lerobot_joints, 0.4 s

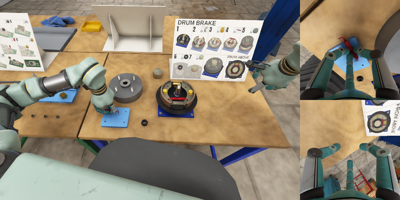R joints 108 56 -111 111 -131 84 -104, 552 -325 165, 41 -9 -91, 66 -65 36, 56, tips 0 -36 146, 31 18 147, -31 18 147. L joints 50 56 -59 127 -152 124 30, 373 273 30, 0 0 -100, 98 18 0, 9, tips 0 19 147, 8 -6 147, -7 -5 148. Torso joints 399. Base. Head 13 54. Camera 97 16 565, 57 13 -81, 22 -97 0
{"right_j1.pos": 107.6, "right_j2.pos": 56.1, "right_j3.pos": -111.0, "right_j4.pos": 110.9, "right_j5.pos": -131.1, "right_j6.pos": 84.4, "right_j7.pos": -103.9, "right_grip.pos": 39, "right_thumb_x.pos": 0.0, "right_thumb_y.pos": -35.7, "right_thumb_z.pos": 146.5, "right_index_x.pos": 30.9, "right_index_y.pos": 18.1, "right_index_z.pos": 146.6, "right_middle_x.pos": -30.9, "right_middle_y.pos": 18.0, "right_middle_z.pos": 146.7, "left_j1.pos": 49.6, "left_j2.pos": 56.5, "left_j3.pos": -58.6, "left_j4.pos": 127.3, "left_j5.pos": -152.2, "left_j6.pos": 123.5, "left_j7.pos": 30.3, "left_grip.pos": 6, "left_thumb_x.pos": 0.0, "left_thumb_y.pos": 18.8, "left_thumb_z.pos": 147.1, "left_index_x.pos": 7.7, "left_index_y.pos": -5.5, "left_index_z.pos": 147.5, "left_middle_x.pos": -7.5, "left_middle_y.pos": -5.5, "left_middle_z.pos": 147.5, "t1.pos": 399.2, "forward.pos": 0.0, "left.pos": 0.0, "turn_left.pos": 0.0, "pan.pos": 12.9, "tilt.pos": 53.8}

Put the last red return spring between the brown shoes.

{"right_j1.pos": 107.7, "right_j2.pos": 56.1, "right_j3.pos": -110.9, "right_j4.pos": 110.9, "right_j5.pos": -131.1, "right_j6.pos": 84.4, "right_j7.pos": -103.9, "right_grip.pos": 39, "right_thumb_x.pos": 0.0, "right_thumb_y.pos": -35.8, "right_thumb_z.pos": 146.4, "right_index_x.pos": 31.0, "right_index_y.pos": 18.3, "right_index_z.pos": 146.6, "right_middle_x.pos": -31.0, "right_middle_y.pos": 18.2, "right_middle_z.pos": 146.7, "left_j1.pos": 49.5, "left_j2.pos": 56.5, "left_j3.pos": -58.6, "left_j4.pos": 127.2, "left_j5.pos": -152.2, "left_j6.pos": 123.4, "left_j7.pos": 30.3, "left_grip.pos": 0, "left_thumb_x.pos": 0.0, "left_thumb_y.pos": 8.9, "left_thumb_z.pos": 142.6, "left_index_x.pos": -2.9, "left_index_y.pos": 1.6, "left_index_z.pos": 140.0, "left_middle_x.pos": 3.1, "left_middle_y.pos": 1.5, "left_middle_z.pos": 140.0, "t1.pos": 399.1, "forward.pos": 0.0, "left.pos": 0.0, "turn_left.pos": 0.0, "pan.pos": 12.9, "tilt.pos": 53.8}
